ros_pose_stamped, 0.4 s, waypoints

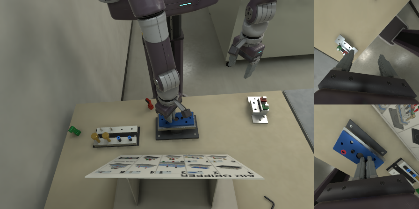R 456 -45 92, -1 0 -100, 69 -73 -1, 8. L 344 249 190, 1 0 -100, -92 -39 -1, 72. Base. Camera 837 -75 719, -59 -2 -81, 11 99 -10
right_pose: {position: {x: 0.4558, y: -0.0450, z: 0.0917}, orientation: {x: -0.929, y: -0.370, z: 0.003, w: 0.002}}
right_gripper: {position: 0.0082}
left_pose: {position: {x: 0.3436, y: 0.2487, z: 0.1903}, orientation: {x: -0.835, y: 0.550, z: -0.004, w: 0.001}}
left_gripper: {position: 0.0718}
base: {forward: 0.0000, left: 0.0000, turn_left: 0.000}

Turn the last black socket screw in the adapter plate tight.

right_pose: {position: {x: 0.4560, y: -0.0454, z: 0.0920}, orientation: {x: -0.958, y: -0.288, z: 0.002, w: -0.002}}
right_gripper: {position: 0.0232}
left_pose: {position: {x: 0.3433, y: 0.2479, z: 0.1909}, orientation: {x: -0.833, y: 0.553, z: -0.003, w: 0.004}}
base: {forward: -0.0003, left: -0.0004, turn_left: 0.001}
